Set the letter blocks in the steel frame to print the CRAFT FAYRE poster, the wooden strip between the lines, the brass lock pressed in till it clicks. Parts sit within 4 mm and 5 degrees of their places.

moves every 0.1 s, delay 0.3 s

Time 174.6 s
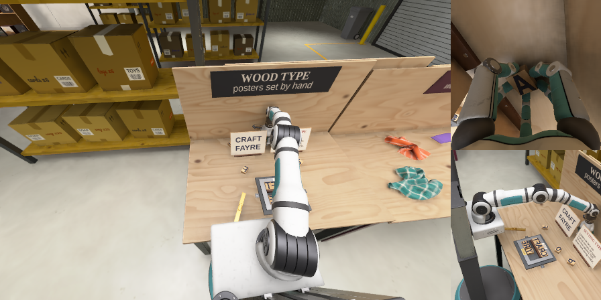C550 R573702441500600496593501537046t500468647i522493644m518523647r482526647l470490647e556602350

R498485504503499500500
R495486503503499500500
R488488502
R479493499
R468497497
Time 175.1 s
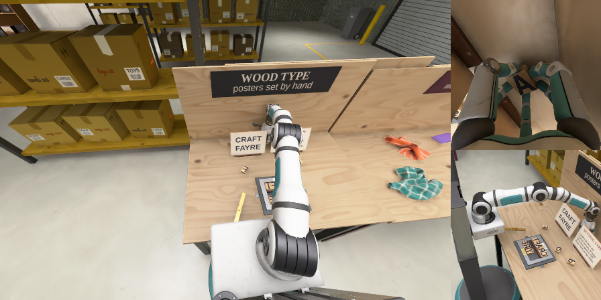C550 R572698443500600498592500538046t500468647i522493644m518523647r482526647l470490647e556599350

R458498496
R452499494
R449498494
R449499494
R449499494
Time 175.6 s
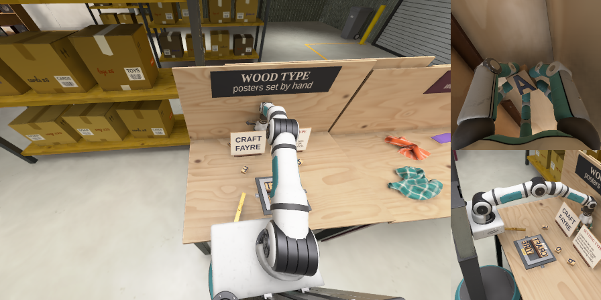C550 R559695443500600500592500539046t500468647i522493644m518523647r482526647l470490647e549593349

R449499494
R449498494r503490497
R449498495
R449499495
R450499494
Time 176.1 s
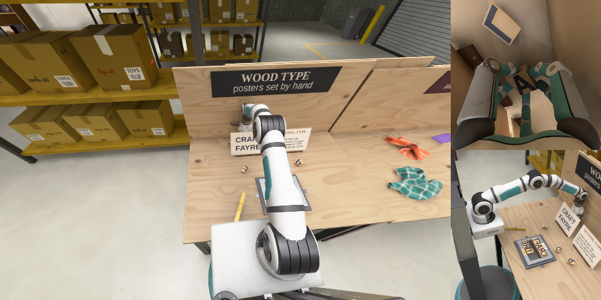C550 R531694440501600500592499539046t500468647i522493644m518523647r482526647l470490647e536588348

R450499494
R451499493
R453497492
R461493485
R471490477
